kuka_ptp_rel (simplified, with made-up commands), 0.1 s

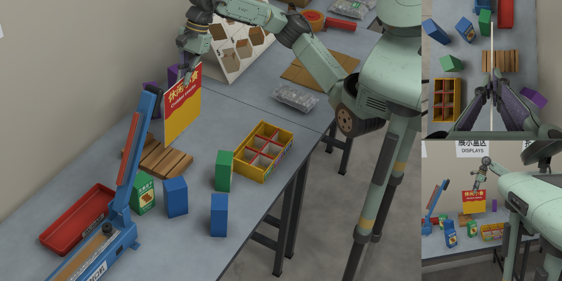R joints 33 103 -59 90 -67 99 -22, 704 194 1094, 3 38 -92, 100 -1 3, 2. Torso joints 617. Base. Camera -69 1310 2098, 38 -63 -68, -85 -53 1

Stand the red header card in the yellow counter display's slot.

PTP_REL {A1 2.98, A2 -0.70, A3 1.64, A4 4.27, A5 1.42, A6 0.17, A7 1.71}
GRIP(0.0)
